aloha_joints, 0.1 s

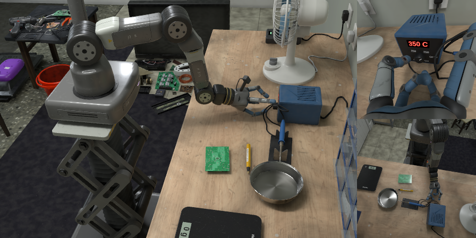R joints -20 78 93 3 -61 141, 561 184 49, 90 27 -33, -7 -67 -74, 36, tips 0 -25 123, 100 0 104, 0 25 123, 17 0 79. Torso joints 290. Camera 557 -977 902, -21 75 -62, 98 21 -7
[-0.348, 1.355, 1.616, 0.059, -1.065, 2.468, 0.28, 0.000, -0.025, 0.123, 0.100, 0.000, 0.104, 0.000, 0.025, 0.123, 0.017, 0.000, 0.079, 0.290]

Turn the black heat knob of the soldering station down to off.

[-0.348, 1.358, 1.605, 0.060, -1.057, 2.467, 0.29, 0.000, -0.025, 0.123, 0.101, 0.000, 0.104, 0.000, 0.025, 0.124, 0.017, 0.000, 0.080, 0.290]
